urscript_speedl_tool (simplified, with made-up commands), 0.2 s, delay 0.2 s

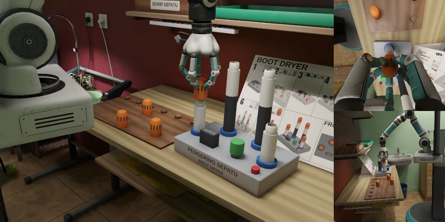R 104 267 911, 2 100 1, 97 -2 -22, 36, tips 0 -23 145, 24 -7 146, 16 22 145, -16 22 145, -23 -7 145. Base. Camera 1254, 0 37 93, 100 -1 0

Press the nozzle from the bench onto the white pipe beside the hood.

speedl(in_tool([0.000, -0.001, 0.054, 0.00, 0.00, 0.00]), a=5)
rq_move(221)
set_thumb([0.000, 0.000, 0.000])
set_index([0.000, 0.000, 0.000])
set_middle([0.000, 0.000, 0.000])
set_ring([0.000, 0.000, 0.000])
set_little([0.000, 0.000, 0.000])
set_base([0.000, 0.000, 0.00])
